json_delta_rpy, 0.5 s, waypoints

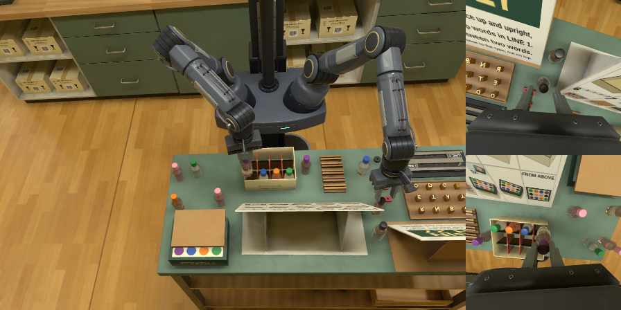R 433 -88 195, 0 0 -100, 19 -98 0, 22. L 554 363 132, 17 3 -99, 19 -98 0, 40. Base. Camera 1120 -7 1255, -55 -10 -83, -3 99 -10

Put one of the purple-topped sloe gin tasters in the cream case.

{"right": {"position": {"x": -1.9, "y": 12.2, "z": -13.4}, "rotation": {"roll": 0.0, "pitch": -0.1, "yaw": 0.6}, "grip": 0.00}, "left": {"position": {"x": -0.3, "y": 0.0, "z": 0.2}}}
